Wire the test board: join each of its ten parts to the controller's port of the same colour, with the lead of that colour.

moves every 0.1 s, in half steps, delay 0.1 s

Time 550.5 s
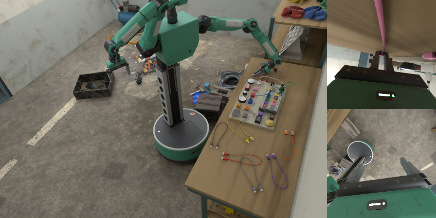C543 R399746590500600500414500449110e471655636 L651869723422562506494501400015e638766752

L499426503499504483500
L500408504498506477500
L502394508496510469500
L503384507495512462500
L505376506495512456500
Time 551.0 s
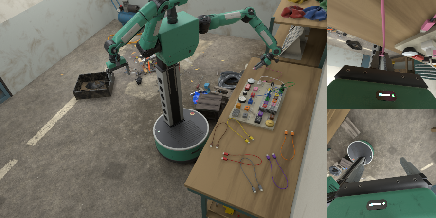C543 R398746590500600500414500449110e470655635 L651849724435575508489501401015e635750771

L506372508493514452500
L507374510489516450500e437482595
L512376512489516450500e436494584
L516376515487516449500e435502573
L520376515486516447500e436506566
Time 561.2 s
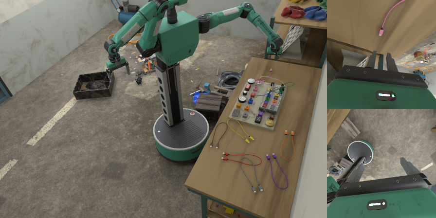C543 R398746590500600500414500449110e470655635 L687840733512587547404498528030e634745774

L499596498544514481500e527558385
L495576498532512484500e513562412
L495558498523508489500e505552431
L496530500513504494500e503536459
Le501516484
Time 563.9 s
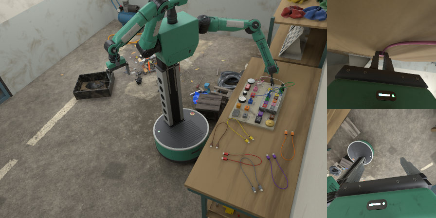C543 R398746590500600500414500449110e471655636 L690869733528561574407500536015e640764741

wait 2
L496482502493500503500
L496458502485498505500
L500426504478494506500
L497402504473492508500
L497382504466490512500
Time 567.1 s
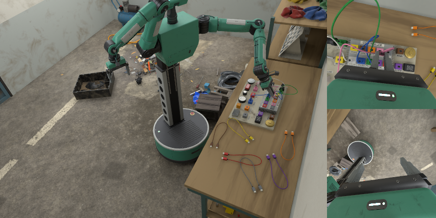C543 R398746590500600500414500448110e471655636 L654838616548584473450501413015e641754716

L500528504495498489500
hold
hold
hold
hold
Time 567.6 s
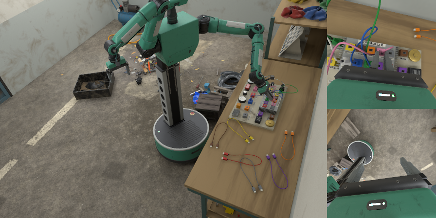C543 R398746590500600500414500449110e471655636 L654846617555578470451500413015e640759715

L498498501
hold
L499500503
hold
hold
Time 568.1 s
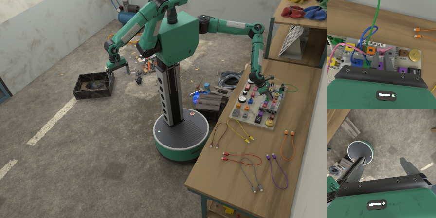C543 R398746590500600500414500449110e471655636 L654846617555578470451501413015e640759715

hold
hold
hold
hold
L498512501
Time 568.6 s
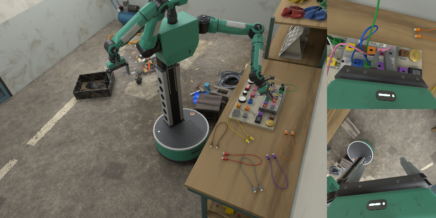C543 R398746590500600500414500449110e471655636 L654846617555578470451501413015e640759715

L500526500
L507522497
L514508493e497502484
L514500491
L510498493
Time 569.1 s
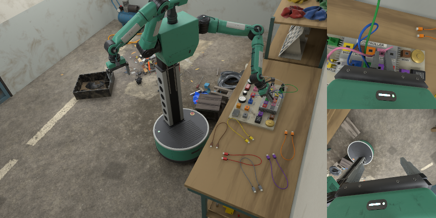C543 R398746590500600500414500448110e471655636 L656851616555578470451501413015e639761713

hold
L499500503
L497508504
L498514501
L498510501
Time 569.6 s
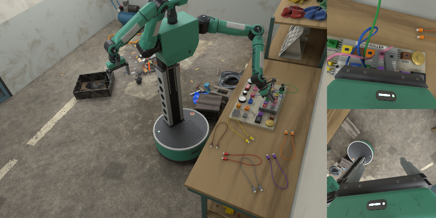C543 R398746590500600500414500448110e471655636 L657851615555578470451501413015e639761712

hold
hold
hold
L499510503
L499516503
L499520503
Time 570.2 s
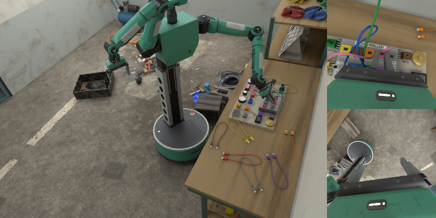C543 R398746590500600500414500448110e471655636 L657853615555578470451500413015e638762712

L499526503
hold
hold
hold
L499506503
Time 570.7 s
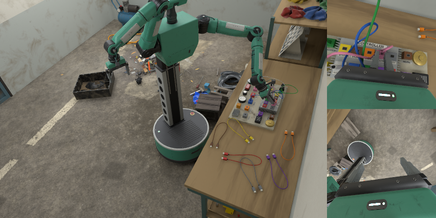C543 R398747590500600500414500448110e471655636 L657854615556577469451501413015e638764711

L499498503502500504510
L499496503501500502509
hold
hold
hold
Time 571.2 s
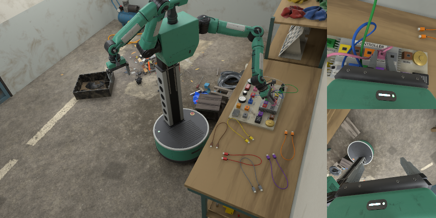C543 R398746590500600500414500449110e471655636 L657854615555578470451501413024e638763712

L496494502
L495492503
L487484506
L481468511e505480506
L476438514e509466514
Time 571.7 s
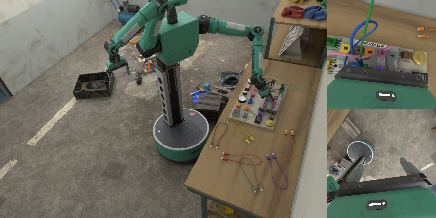C543 R398746590500600500414500449110e471655636 L656852616555578470451501413024e639763713

L474412515502502504500e511456523
L481388511510514517500e514442538
L487380506521530530500e512432539
L485398492525544534500e506440517
L475430476525556530500e501458488
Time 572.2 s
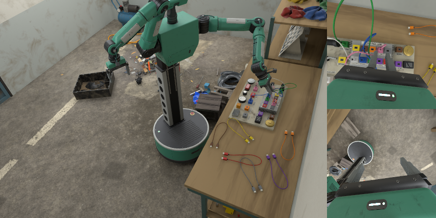C543 R398746590500600500414500449110e471655636 L652829618543585471443501418024e642749721

L468466460521564521500
L461490450518568514503
L457500447517570507500
L455502448516570506500
L455502448515570504500e481504423
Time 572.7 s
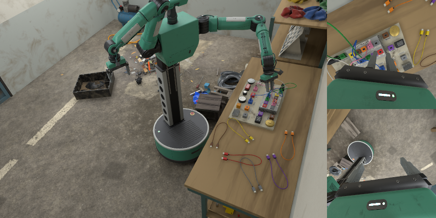C543 R398746590500600500414500448110e471655636 L643821608511596475407500462027e641744713

L457502447516570501500
L459502446517570499500
L458502445516570497500
L458502445515570495500
L458502445514570493500e449504407
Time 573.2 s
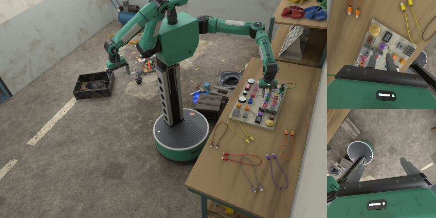C543 R398746590500600500414500449110e471656636 L633822594496599489403499526027e634746692

L456502446513570489500e444500405
L457502443512570488500
L456504441511570486500
L456502441511570486500
L455500444508570485500
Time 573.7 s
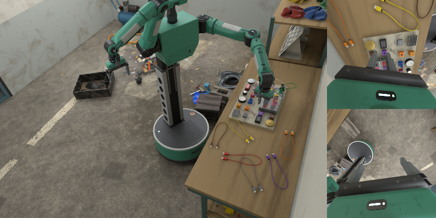C543 R398747590500600500414500448110e470654635 L621823578502600502438499579027e619747668

L455502444506570484500
L455502442503570483500e431504440
L455502442500570482503e436498449
L455500442498568481500
L455502442496568482500
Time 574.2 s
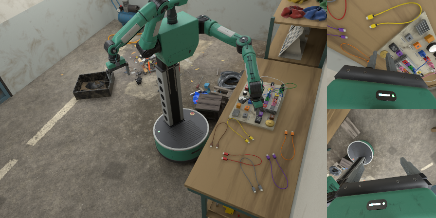C543 R398747590500600500414500449110e470655636 L609824562518598502498499600030e602748653

L454512445494568483500
L457520447491568480500
L464544457484564472500
L472572469477558466500e499528503
L483600484468548465500e510540511
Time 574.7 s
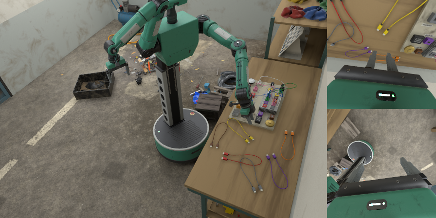C543 R398747589500600500414500448110e470654636 L598830547531593480557499582030e594751647

L492616497463540464500e506552513
L495612504464534471500
L495598504467528478500e497578517
L496578506474520483500e498584523
L498556505479514488500e494570520
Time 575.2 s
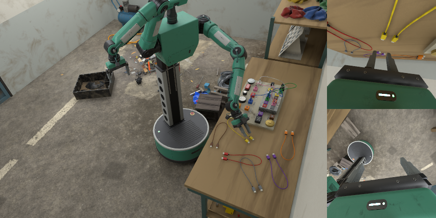C543 R398747590500600500414500448110e470655636 L595857544541570442582499557030e595765650

L500526504488508493500e494540512
L500508504e495516504
hold
hold
hold
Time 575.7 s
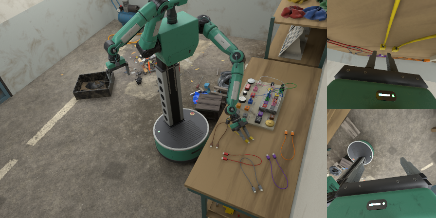C543 R398747590500600500414500449110e470655636 L594865545540562433586499551030e594774653

hold
L504496505
hold
hold
hold
L501512502
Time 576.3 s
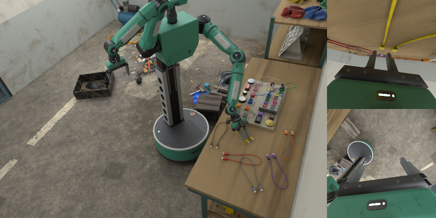C543 R398747590500600500414500449110e470655636 L595865545540562433586499551030e595774654

L501526502
L501528502
L498520501
hold
hold
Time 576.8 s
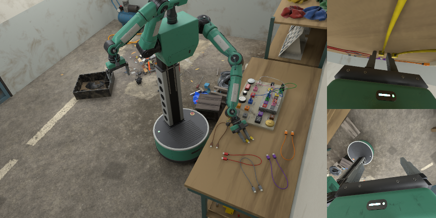C543 R398747590500600500414500449110e470655636 L595870545540562433586499551030e592778653

L502500504
L500500504500500500470
hold
L502500504
hold
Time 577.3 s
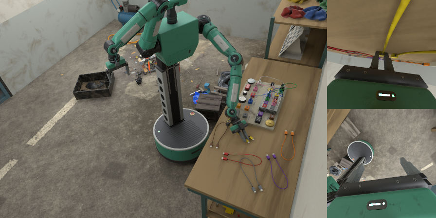C543 R398747590500600500414500449110e470655636 L594870545540562433586499551015e592779653

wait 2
L502480504
L502456504
L502424504
L498402505e540428501
L497382508e541412503
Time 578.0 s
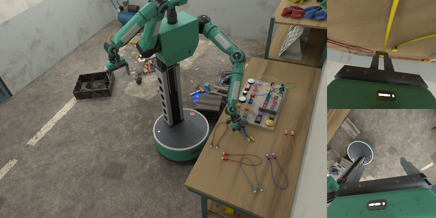C543 R398747589500600500414500448110e470655636 L595862545540562433586499551015e596772654

L495370509
L494364512
L493366512
L494364512e527412516
L494364512e519412516
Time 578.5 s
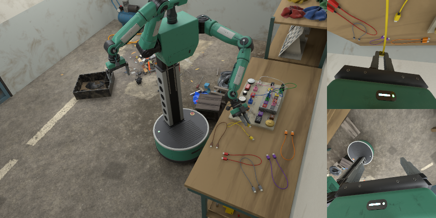C543 R398747590500600500414500449110e470655636 L594830547540562433586499551015e607749657

L494364512e512410516
L493366512
L494364512
L494368512
L494366512
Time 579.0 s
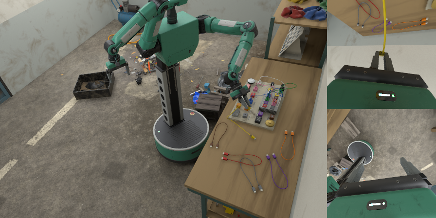C543 R398747590500600500414500448110e470655636 L592794549540562433586499551015e612725663

L493366512e496430524
L493366514e494430525
L494376512e492442521
L495420509e492464511
hold
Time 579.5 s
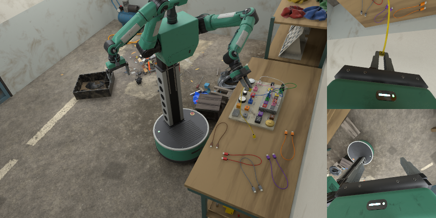C543 R398746590500600500414500448110e470655636 L591760552540562433586499551015e612707670

L501498502
hold
hold
hold
hold
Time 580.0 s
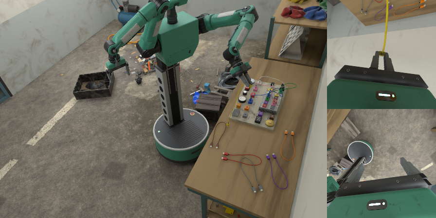C543 R398747589500600500414500448110e471655636 L591757552541562433586499551015e611705671

L495498504
hold
hold
hold
hold
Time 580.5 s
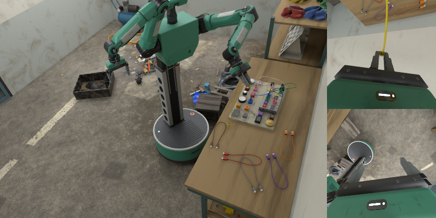C543 R398747590500600500414500449110e470655636 L590757552541562433586499551015e611705671

hold
hold
hold
hold
L506496508501496502500
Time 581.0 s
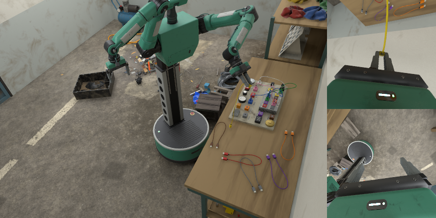C543 R398747590500600500414500449110e470655636 L590757552541562433586499551015e611705671

L511492515502490504500
L522486523504484505500
L532482534509476505500
L546476549513464509500
L558472561515454513500
